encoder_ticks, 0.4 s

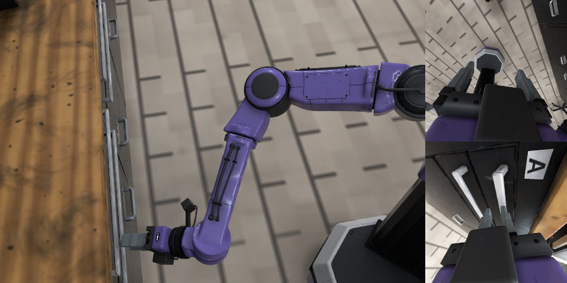R joints 54 70 99 85 -13 86 165, 549 -621 184, 37 -81 -46, 34 -34 88, 22. L joints 125 7 70 77 95 103 -149, 488 -34 439, 0 0 -100, 0 -100 0, 94. Torso joints 771. Camera 734 -268 1165, -44 -31 -84, -57 82 0
2666,2842,3179,3011,1899,3023,3928,22,3472,2126,2848,2929,3131,3221,348,94,771

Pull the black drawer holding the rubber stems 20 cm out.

2627,2769,3150,2924,1876,2990,4002,45,3472,2125,2848,2928,3130,3221,348,94,771
